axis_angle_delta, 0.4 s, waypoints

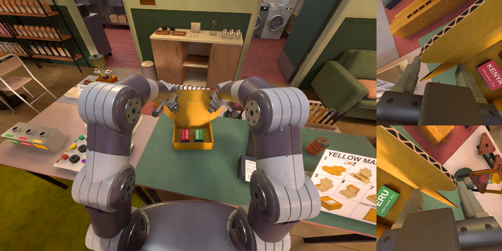R 597 -143 182, 57 0 -82, 61 -66 43, 66. L 593 92 185, 57 0 -82, -61 -66 -43, 66. Base. Head 0 49. Camera 22 0 679, 66 0 -75, 0 -100 0

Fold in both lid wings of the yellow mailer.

right position: -1.2 0.6 0.5; rotation: 0.58 -0.01 -0.82 28.1
left position: -1.1 -0.6 0.4; rotation: -0.58 -0.01 0.81 28.1
base: 0.0 0.0 0.0
